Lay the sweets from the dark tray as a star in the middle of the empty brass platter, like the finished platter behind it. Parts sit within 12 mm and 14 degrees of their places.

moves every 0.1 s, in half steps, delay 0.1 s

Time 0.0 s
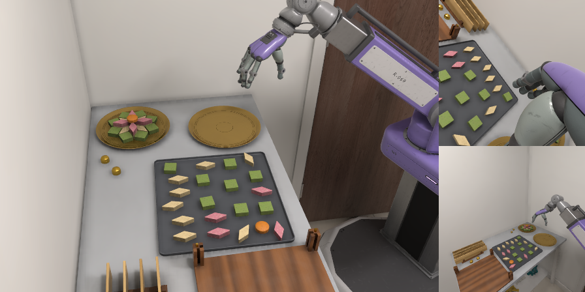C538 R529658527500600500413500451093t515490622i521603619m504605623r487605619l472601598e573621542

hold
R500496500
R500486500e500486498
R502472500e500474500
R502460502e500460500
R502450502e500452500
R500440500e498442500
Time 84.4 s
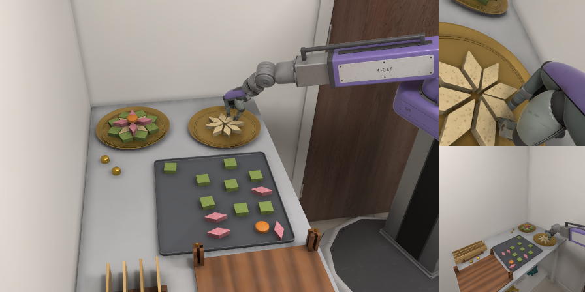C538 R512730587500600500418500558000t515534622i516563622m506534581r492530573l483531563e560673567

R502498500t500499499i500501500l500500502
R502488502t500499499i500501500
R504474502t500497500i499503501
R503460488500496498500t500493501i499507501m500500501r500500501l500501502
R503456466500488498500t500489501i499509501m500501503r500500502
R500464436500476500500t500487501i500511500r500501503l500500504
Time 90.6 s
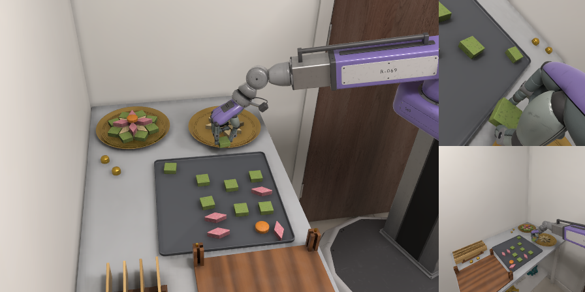C538 R502720542500600500407500464012t515525622i515571623m507533578r492530571l484530562e551665552

R480516566500476500500m500499496r500499496l500500498
R486514547500482500500
R494508524t500509498m500500497r500500496l500501499
hold
Rm500500497l500501499
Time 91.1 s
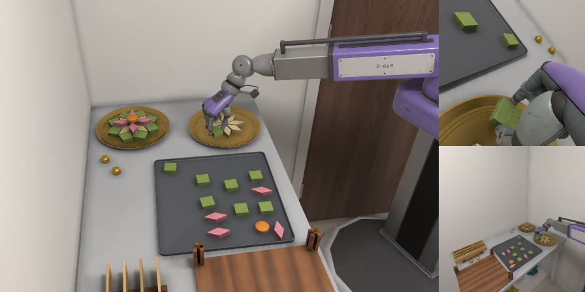C538 R497723557500600500415500447011t515525622i515571623m507532573r492528566l483530558e543668569

hold
hold
hold
R502504498500498500500
R502512498
R502522498
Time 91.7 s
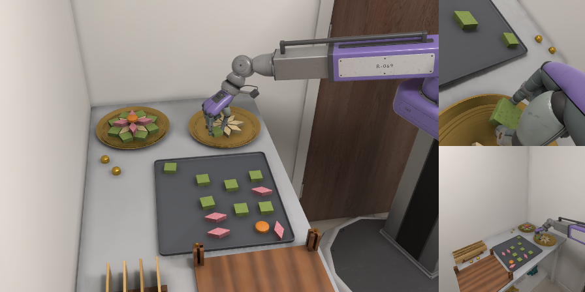C538 R497724557500600500415500447011t514525622i515571623m507532570r492529565l483531557e543669569

R500526500
R502524500
R502518500
R502508500
R500502500
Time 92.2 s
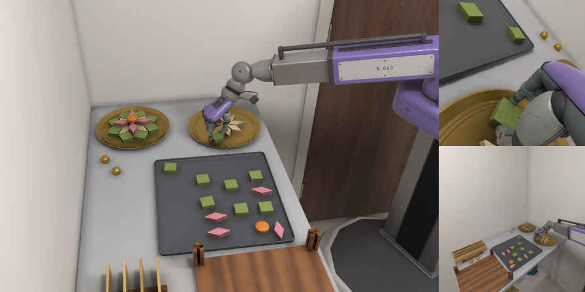C538 R497730557500600500415500447011t514525622i515571623m507532570r492529565l483531557e542674569

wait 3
Rt501505499i501495500
Rt500501500i500501500
Rt500499500
hold
Rt500499500i500501500
R500498500502500498500t500499500
R498496498509500487500t500495500i500505500m500500501r500500501l500500501
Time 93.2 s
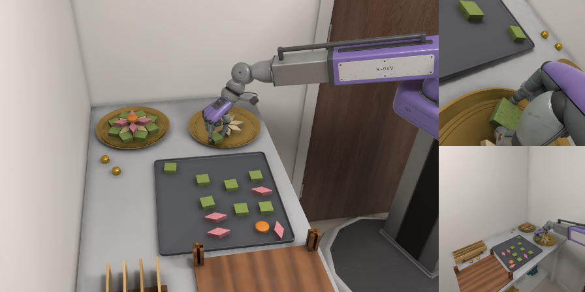C538 R497730557500600500415500447014t514523622i515573623m507532570r492529565l483531557e542674569

R496492496516500475500m500500506r499501507l500500502
R492490495521500468500t500497500i500502500m500502511r499501506l499501507
R494490495521500466500t501500500m500502508r499502509l500501507
R500490500517500471500r500502507l500501510
R510492505514500479500m500501503r500501503l500500506
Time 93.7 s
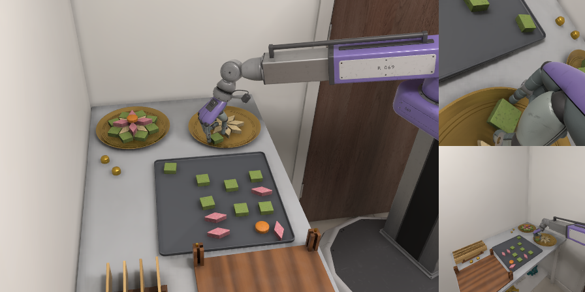C538 R497728557522596514418526448021t515519622i515576623m507533580r492530573l482532563e530667562

R517496510507500489500m500501503r500501503l500501505
R519496512i500499500
R517498512m499501503
Rm499501503l500500502
R506498503m500501503
